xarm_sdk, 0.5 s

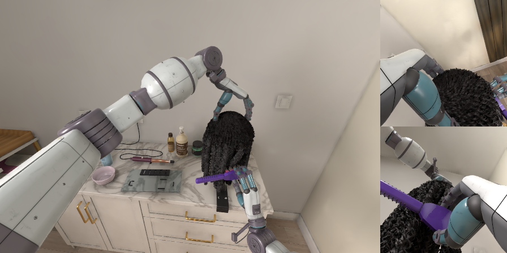R 685 -143 225, 92 35 17, -16 -8 98, 53, tips 21 20 153, 30 93 155, 6 94 154. L 785 -109 461, 1 1 -100, -21 98 1, 119, tips 23 14 150, 31 -128 154, 6 -130 154. Base. Head 6 29. Camera 149 8 751, 88 9 -48, 10 -100 0
right.set_servo_cartesian([684.5, -143.1, 225.1, 80.0, -1.1, 110.7])
right.set_gripper_position(379)
right.move_thumb(21.5, 20.2, 153.1)
right.move_index(30.4, 93.4, 154.7)
right.move_middle(6.0, 94.1, 154.0)
left.set_servo_cartesian([784.6, -108.9, 460.8, 179.6, 0.5, -167.9])
left.set_gripper_position(850)
left.move_thumb(22.6, 13.5, 150.3)
left.move_index(30.5, -127.5, 153.8)
left.move_middle(5.6, -129.7, 154.0)
base.move(0.0, 0.0, 0.0)
head.move(5.6, 28.5)

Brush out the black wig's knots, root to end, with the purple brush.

right.set_servo_cartesian([675.0, -146.0, 104.8, 96.9, -1.5, 110.3])
right.set_gripper_position(274)
right.move_thumb(26.7, 67.7, 138.1)
right.move_index(29.5, 61.4, 145.8)
right.move_middle(6.6, 75.6, 149.1)
left.set_servo_cartesian([785.7, -107.0, 450.9, 179.6, 0.2, -167.6])
left.set_gripper_position(765)
left.move_thumb(25.2, 9.0, 151.5)
left.move_index(30.0, -112.5, 157.1)
left.move_middle(5.7, -129.2, 154.3)
base.move(0.1, 0.0, 0.0)
